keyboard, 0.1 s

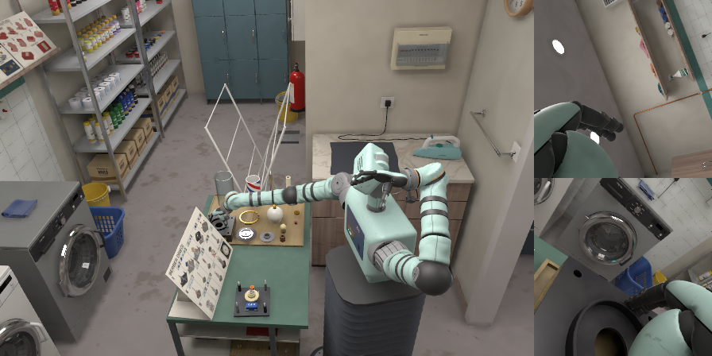R -329 1415 1642, -3 100 1, -90 -3 43, 81, tips 12 -11 103, 18 91 103, 3 90 105. L 237 709 922, -71 21 -67, 68 44 -58, 81, tips 13 10 103, 18 -89 104, 3 -90 105. Base. Camera 2340, -3 57 82, 100 6 0

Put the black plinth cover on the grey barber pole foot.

R> x8 thumb 0 11 2 index 0 -6 2 middle 0 -5 0
